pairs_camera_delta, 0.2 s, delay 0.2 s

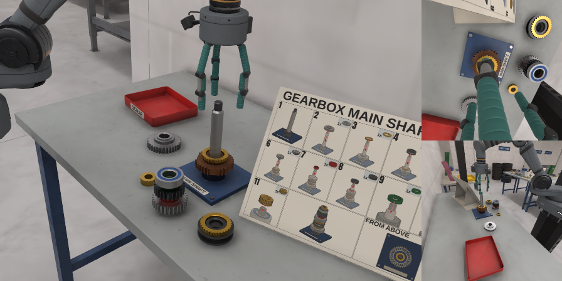R 18 -93 963, -5 87 49, 19 49 -85, 84. Camera 614, 5 -87 -49

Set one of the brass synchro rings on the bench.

position x=-4 y=+78 z=+49 rotation rx=+0.2 ry=+0.0 rz=+0.0
